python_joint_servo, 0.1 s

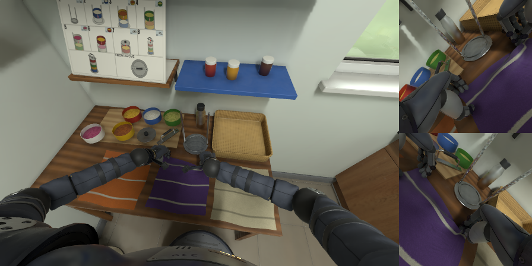R joints 38 13 -82 81 5 -59 69, 483 40 15, 0 1 -100, 97 25 0, 0, tips 13 45 123, 22 49 125, 4 52 125, -12 47 122, -28 49 110. L joints 18 47 -53 94 22 -38 38, 485 245 16, 0 0 -100, -97 26 0, 40, tips 15 -20 124, 21 -74 125, 4 -74 125, -13 -75 121, -28 -77 110. Torso joints 846. Base. Head 8 52. Camera 124 11 751, 61 9 -79, 14 -99 0
right.servo_j([0.659, 0.226, -1.438, 1.414, 0.087, -1.038, 1.203])
right.gripper.move(0.000)
right.move_thumb(0.013, 0.045, 0.123)
right.move_index(0.022, 0.049, 0.125)
right.move_middle(0.004, 0.052, 0.125)
right.move_ring(-0.012, 0.047, 0.122)
right.move_little(-0.028, 0.049, 0.110)
left.servo_j([0.319, 0.827, -0.933, 1.640, 0.381, -0.672, 0.663])
left.gripper.move(0.040)
left.move_thumb(0.015, -0.020, 0.124)
left.move_index(0.021, -0.074, 0.125)
left.move_middle(0.004, -0.074, 0.125)
left.move_ring(-0.013, -0.075, 0.121)
left.move_little(-0.028, -0.077, 0.110)
torso.move(0.846)
base.move(0.000, 0.000, 0.000)
head.move(0.140, 0.908)

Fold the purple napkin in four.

right.servo_j([0.659, 0.225, -1.438, 1.412, 0.086, -1.037, 1.204])
right.move_thumb(0.025, 0.095, 0.082)
right.move_index(0.017, 0.017, 0.105)
right.move_middle(0.005, 0.034, 0.115)
right.move_little(-0.028, 0.050, 0.109)
left.servo_j([0.318, 0.822, -0.934, 1.629, 0.380, -0.665, 0.660])
left.move_thumb(0.015, -0.019, 0.124)
left.move_index(0.021, -0.075, 0.125)
left.move_middle(0.004, -0.075, 0.125)
head.move(0.142, 0.908)
